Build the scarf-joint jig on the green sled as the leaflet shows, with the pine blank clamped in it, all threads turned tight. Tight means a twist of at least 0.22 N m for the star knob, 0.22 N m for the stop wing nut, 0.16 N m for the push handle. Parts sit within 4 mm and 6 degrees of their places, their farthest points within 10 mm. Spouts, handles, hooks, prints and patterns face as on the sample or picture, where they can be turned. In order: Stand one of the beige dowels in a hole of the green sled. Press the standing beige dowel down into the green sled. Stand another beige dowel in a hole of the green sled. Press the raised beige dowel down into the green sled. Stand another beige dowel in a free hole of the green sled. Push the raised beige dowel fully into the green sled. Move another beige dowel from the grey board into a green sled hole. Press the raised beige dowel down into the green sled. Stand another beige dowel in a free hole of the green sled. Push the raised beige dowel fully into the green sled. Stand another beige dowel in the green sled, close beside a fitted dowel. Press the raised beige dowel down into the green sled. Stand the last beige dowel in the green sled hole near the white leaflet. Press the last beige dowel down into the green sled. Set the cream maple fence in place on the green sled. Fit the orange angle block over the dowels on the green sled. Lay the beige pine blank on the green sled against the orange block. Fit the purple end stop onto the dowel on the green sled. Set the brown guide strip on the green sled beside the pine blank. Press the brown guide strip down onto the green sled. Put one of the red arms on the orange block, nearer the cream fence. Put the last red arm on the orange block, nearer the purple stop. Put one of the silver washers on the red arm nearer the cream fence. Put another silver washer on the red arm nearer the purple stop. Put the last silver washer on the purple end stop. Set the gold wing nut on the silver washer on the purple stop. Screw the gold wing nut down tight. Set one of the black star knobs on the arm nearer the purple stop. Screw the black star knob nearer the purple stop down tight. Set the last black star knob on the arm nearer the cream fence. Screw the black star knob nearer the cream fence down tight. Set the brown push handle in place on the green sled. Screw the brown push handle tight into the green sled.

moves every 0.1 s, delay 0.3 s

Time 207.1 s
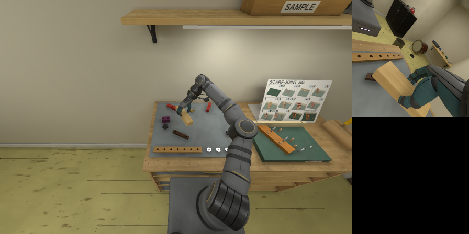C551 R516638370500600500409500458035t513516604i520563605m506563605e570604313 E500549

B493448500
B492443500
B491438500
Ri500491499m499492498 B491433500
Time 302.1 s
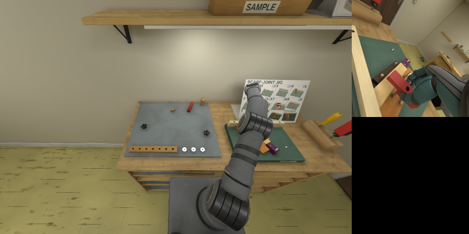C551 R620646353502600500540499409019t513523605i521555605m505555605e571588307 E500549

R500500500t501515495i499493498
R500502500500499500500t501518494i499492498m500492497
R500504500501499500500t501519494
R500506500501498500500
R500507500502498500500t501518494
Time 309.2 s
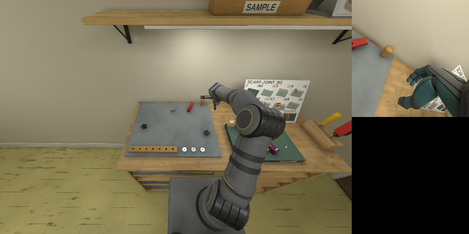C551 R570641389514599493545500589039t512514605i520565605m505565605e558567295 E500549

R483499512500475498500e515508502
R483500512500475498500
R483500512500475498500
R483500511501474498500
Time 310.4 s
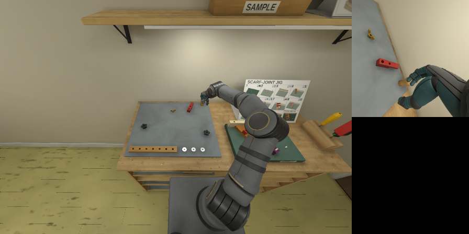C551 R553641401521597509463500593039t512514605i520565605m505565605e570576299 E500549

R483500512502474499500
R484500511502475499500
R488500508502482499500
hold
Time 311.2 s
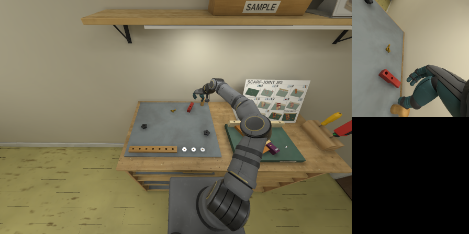C551 R544641408517596521423499563039t512514605i520565605m505565605e574591307 E500549

R485504511501484499500
R475513518501479499500
R470524522502479499500
R472539519501486500500
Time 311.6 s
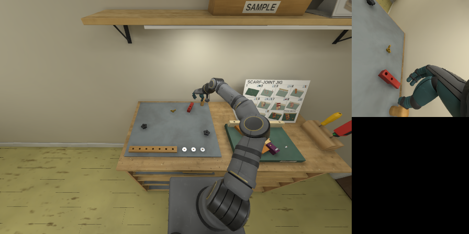C551 R543641409516596522420500560039t512514605i520565605m505565605e574592307 E500549

R478548515501492500500
R488544508
R494534504
R499520501
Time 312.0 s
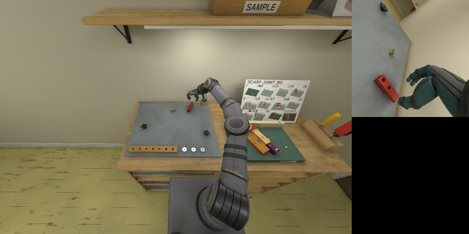C551 R534649415512596527410500543039t512514605i520565605m505565605e565602315 E500549

R500510500
hold
hold
hold
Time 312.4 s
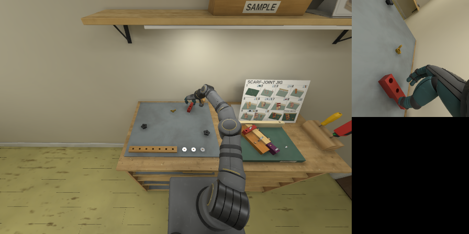C551 R532660416512596527409499541039t512514605i520565605m505565605e561609318 E500549

R501502498t500503500i500498500m500497500
R502505495500501499500i500499500m500499500
R502511495t501508499i500497500m500497499
R502515496t500502500i500497500m500498500
R501517498t500504499i500498500m500498500
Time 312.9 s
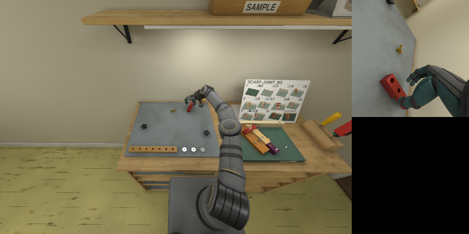C551 R532661416512596527409499541037t513515605i520564605m505564605e561610318 E500549

R500516499t500498500
R501512500i500499500
hold
hold
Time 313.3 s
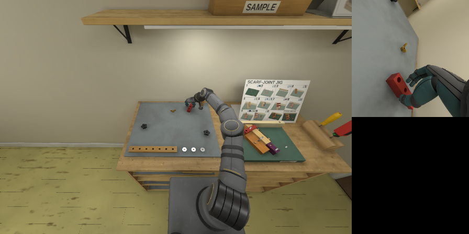C551 R532665415513595527409500542029t513520604i520562605m505561605e564610317 E500549

R500501500
hold
hold
Rt500504500i501496500m500496500
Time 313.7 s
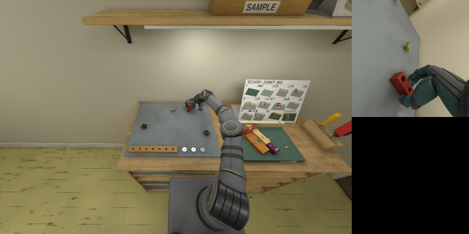C551 R532668415513595527409500542031t513518604i519561605m505561605e563612317 E500549

hold
Ri500496500m500496500
Rt500503500i500496500m500496500
Rt500503500i500496500m500496500
Rt500498500i500496500m500496500
Rt500502500i500499500m500499500
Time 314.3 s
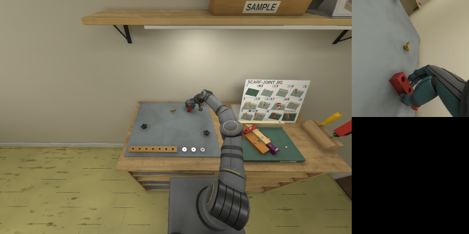C551 R532668415513595527409500542024t513521604i520557605m505557605e563612317 E500549

Rt500508498i499498499m500498499
Rt501515496i499497498m500497498
Ri499495499m500496498
R500494500t501513497i499493499m500494498e501501500
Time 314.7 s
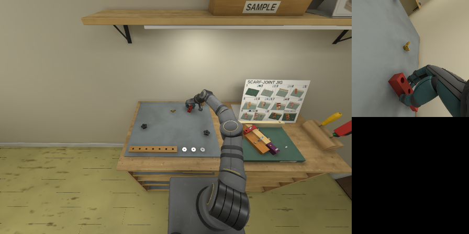C551 R532668415513595527409500542022t513520604i520555605m505555605e563612317 E500549

R500485500
R501470500i499493498m499493498
R501452500
R502440496500501500500
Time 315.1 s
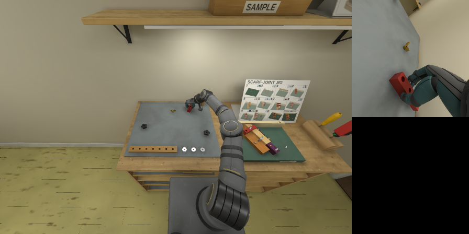C551 R532667415513595527409500542020t513523604i520555606m506556605e563612317 E500549

R504433490500503500500
R507439482500508501500
R510451474500515500500
R513466468500520500500e530451464
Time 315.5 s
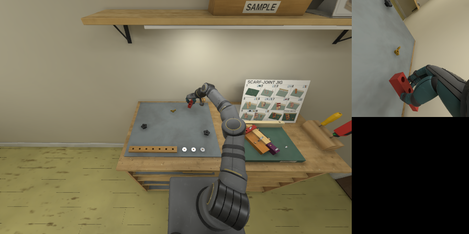C551 R532653415513595527409500542020t513523604i520555605m505555605e564607317 E500549

R515480463500523500500
R516490460499524501500
R516496458499525501500
R516499457499525501500
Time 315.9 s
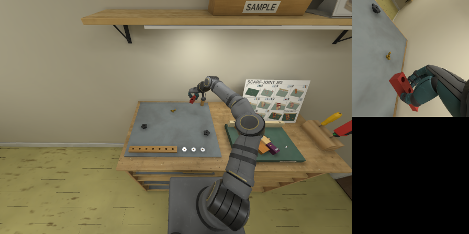C551 R535638407517595525417500556020t513523604i520555605m505555605e570592309 E500549

R516501457499526500500
R517501458499525500500
R517501459499523500500
R516500463500519500500
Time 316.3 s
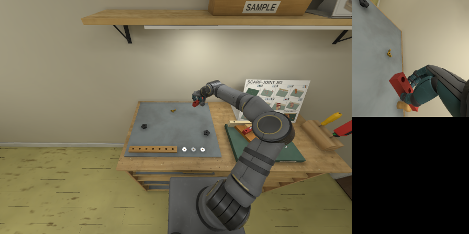C551 R540636394522595520435500576019t513523604i520555605m505555605e574576296 E500549

R513500470500513500500
R508500479
hold
hold
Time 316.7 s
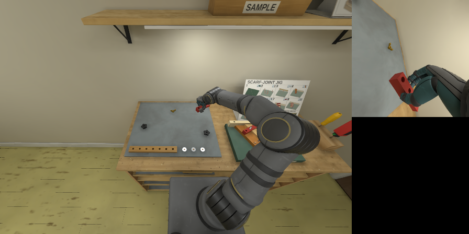C551 R546636381526595514455500589019t513523604i520555605m505555605e566563283 E500549

R501500499
hold
hold
hold
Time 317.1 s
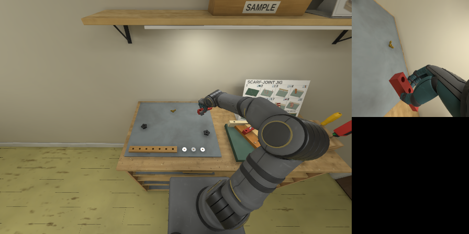C551 R547636377527595512459500591019t513523604i520555605m505555605e563559278 E500549

B498495500
B493487500
B487476500
B482467500
B478458500
B474451500
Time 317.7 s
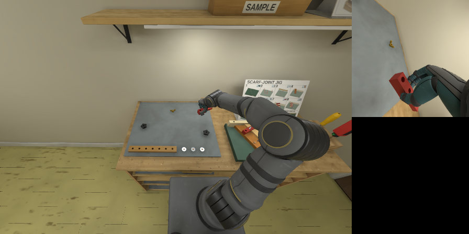C551 R548636377527595512459500591019t513523604i520555605m505555605e564559278 E500549

B471444500
B469440500
R501499500 B467437501
B466435501
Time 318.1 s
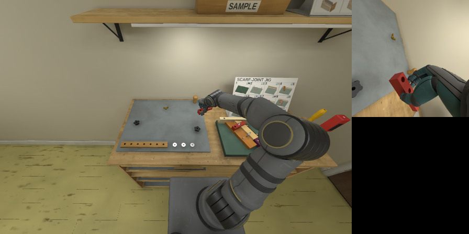C551 R548636377527595512459500591019t513523604i520555605m505555605e564559278 E500549

B466435500
B468438500
B470442500
B472446500
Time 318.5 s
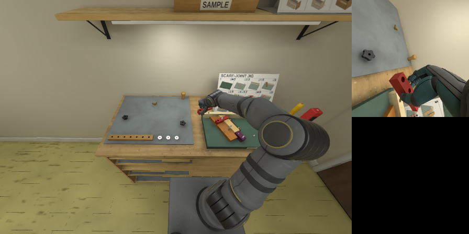C551 R547636377527595512459500591019t513523604i520555605m505555605e563559278 E500549

Rt500512497 B475453500
B479461500
B484470500
B489479500
